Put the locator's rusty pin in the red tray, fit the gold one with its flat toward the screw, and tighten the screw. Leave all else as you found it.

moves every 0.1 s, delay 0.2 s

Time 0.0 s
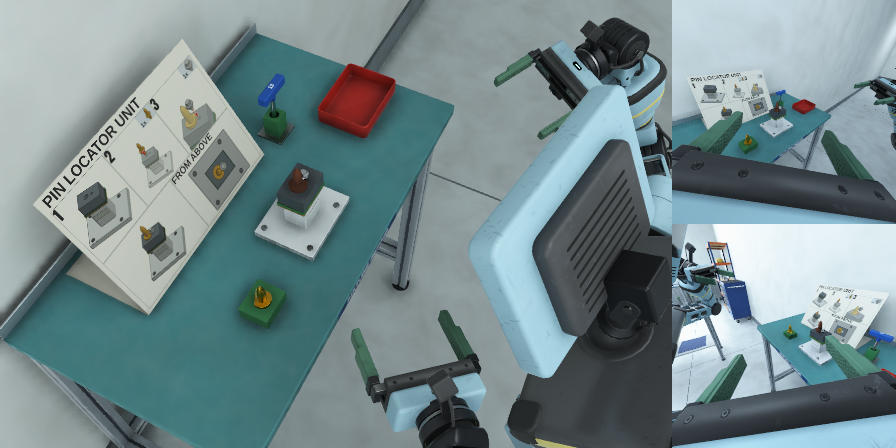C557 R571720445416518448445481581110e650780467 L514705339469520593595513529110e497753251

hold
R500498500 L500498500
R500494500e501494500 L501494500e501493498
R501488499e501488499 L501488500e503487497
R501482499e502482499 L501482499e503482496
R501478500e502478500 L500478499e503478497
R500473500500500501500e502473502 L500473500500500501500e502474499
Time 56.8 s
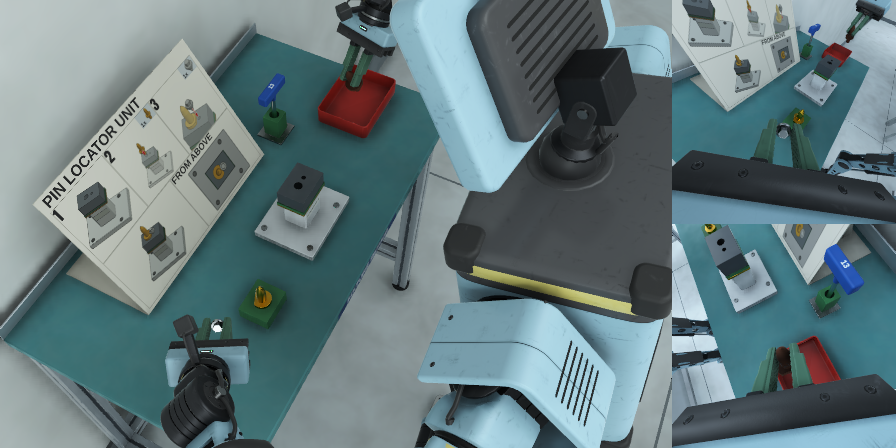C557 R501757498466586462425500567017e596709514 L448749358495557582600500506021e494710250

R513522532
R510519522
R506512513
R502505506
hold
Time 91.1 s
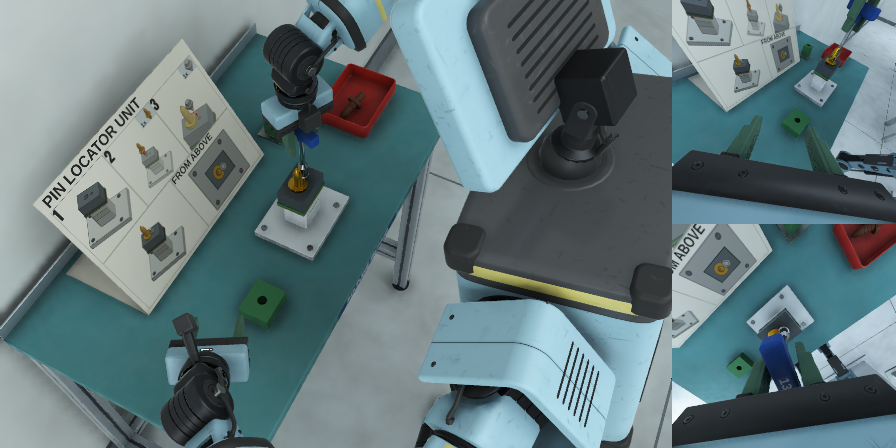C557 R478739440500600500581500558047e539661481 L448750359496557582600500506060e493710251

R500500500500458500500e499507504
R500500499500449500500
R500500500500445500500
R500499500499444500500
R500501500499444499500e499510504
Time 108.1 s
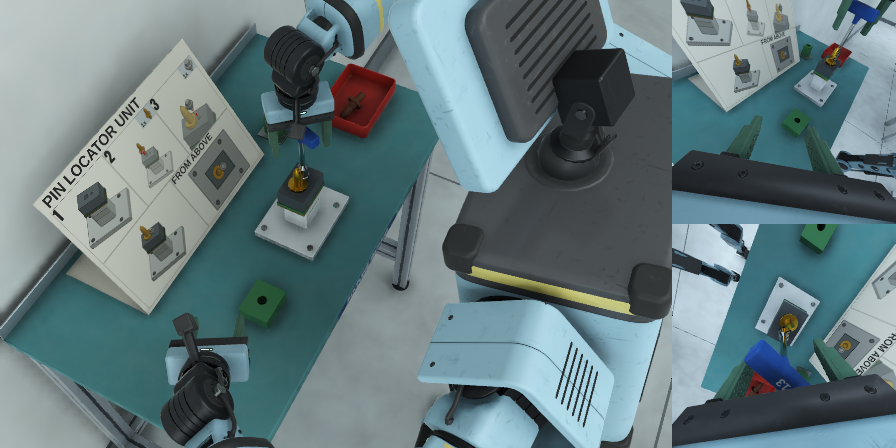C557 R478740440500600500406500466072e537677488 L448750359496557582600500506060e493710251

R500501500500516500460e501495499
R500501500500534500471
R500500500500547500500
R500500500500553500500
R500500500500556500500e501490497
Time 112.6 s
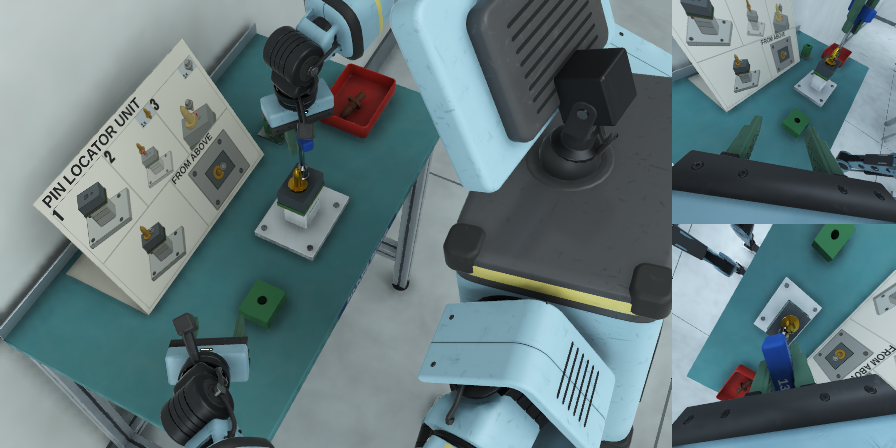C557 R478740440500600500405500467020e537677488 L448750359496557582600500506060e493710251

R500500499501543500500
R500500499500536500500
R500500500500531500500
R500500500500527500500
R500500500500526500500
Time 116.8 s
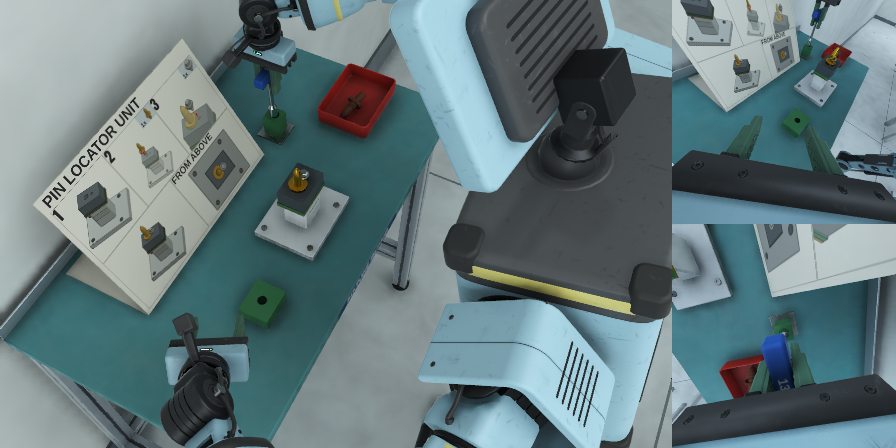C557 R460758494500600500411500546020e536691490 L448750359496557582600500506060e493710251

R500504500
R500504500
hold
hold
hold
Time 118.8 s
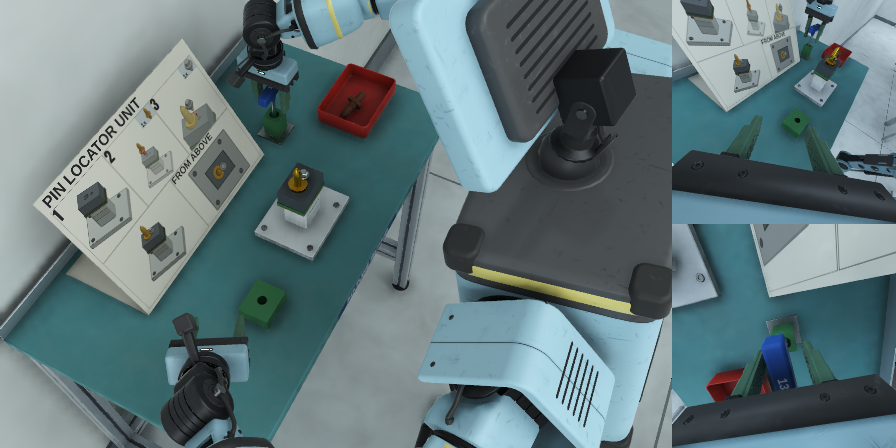C557 R461769494500600500411500546060e535697490 L448750359496557582600500506060e493710251

R508462501496502504500
R517470502491503506500e531481524
R524477503488505509500e541489530
R526482503486506510500e548497531
R527484503485506511500
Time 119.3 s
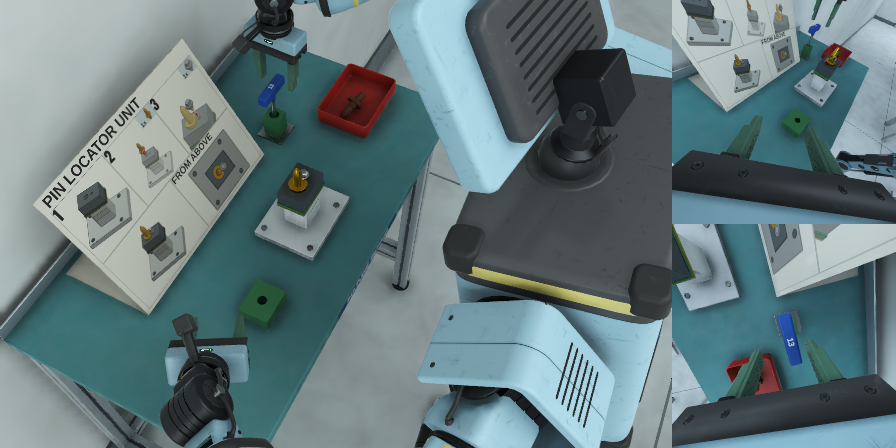C557 R465752494493599492413498548060e543689496 L448750359496557582600500506060e493710251

R527484502485506511500
R526481502485506511500
R527483503485506510500
R527484503485506510500
R527482503485505511500
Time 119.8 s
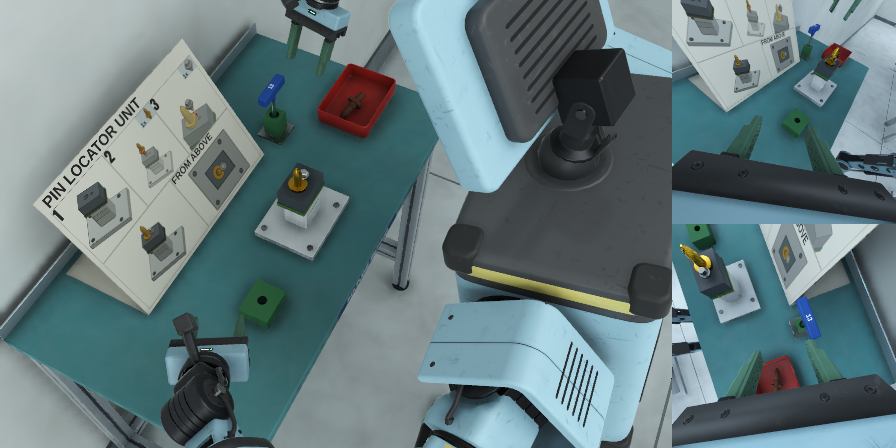C557 R480743496472590468419495559060e569689510 L448750359496557582600500506060e493710251

R527482504485505511500
R527483504485506510500
R526482503486506510500
R526483503486505510500
R521486503489504508500
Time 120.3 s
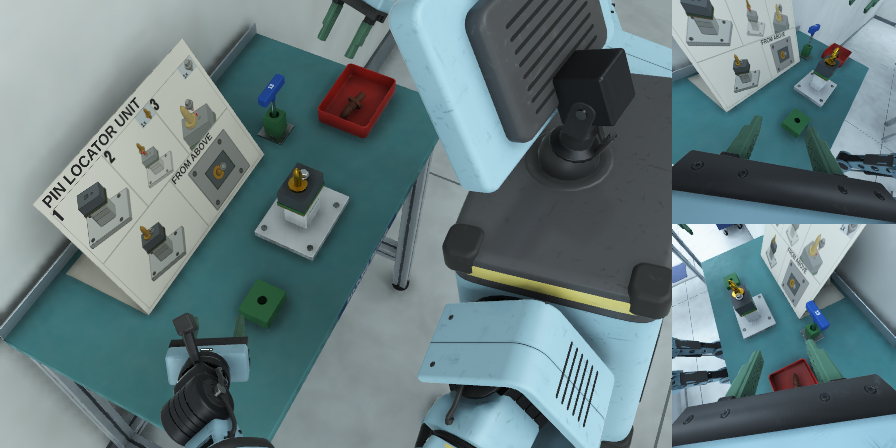C557 R496733498449569449428498569060e600695514 L448750359496557582600500506060e493710251

R514490503492503506500
R507495501
R502499500498500501500
hold
hold
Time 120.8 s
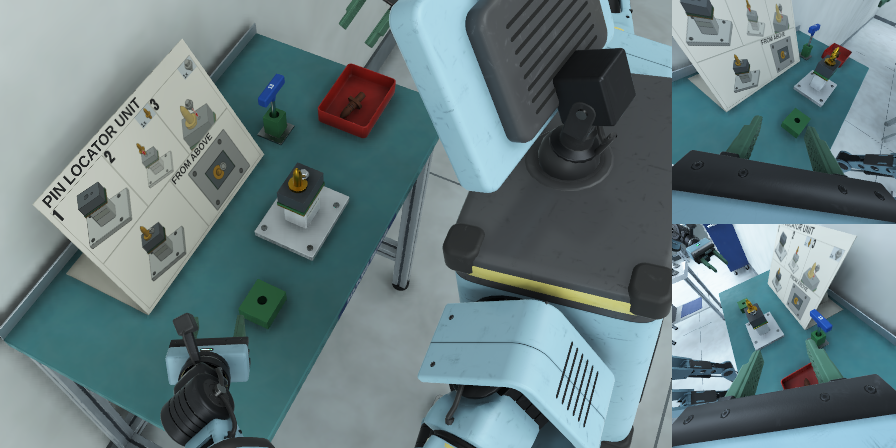C557 R503728499441557444431500572060e610697513 L448750359496557582600500506060e493710251

hold
hold
hold
hold
hold
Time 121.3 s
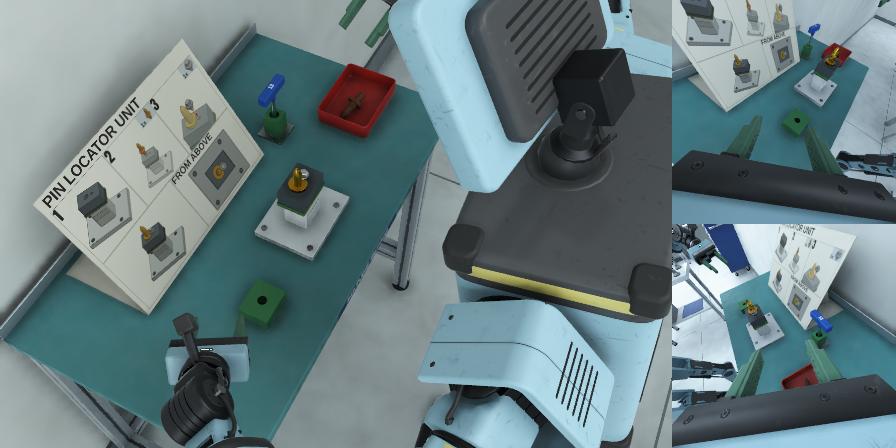C557 R503728499440557443431500572060e610697513 L448750359496557582600500506060e493710251

hold
hold
hold
hold
hold
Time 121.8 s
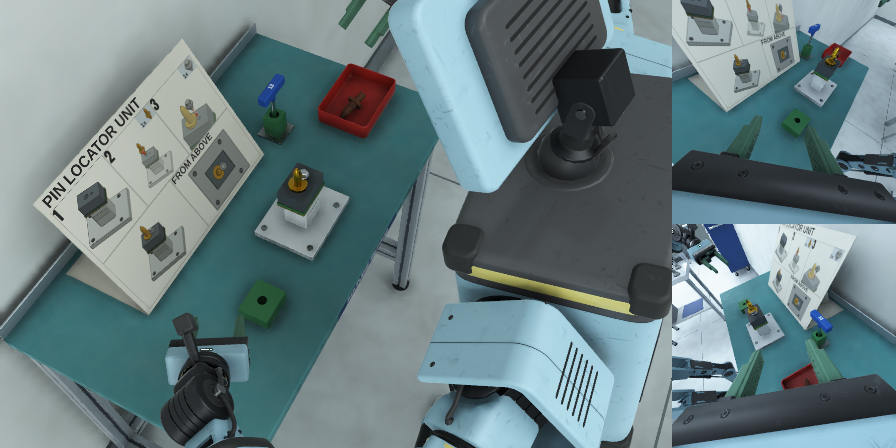C557 R503728499440557443431500572060e610697513 L448750359496557582600500506060e493710251

done
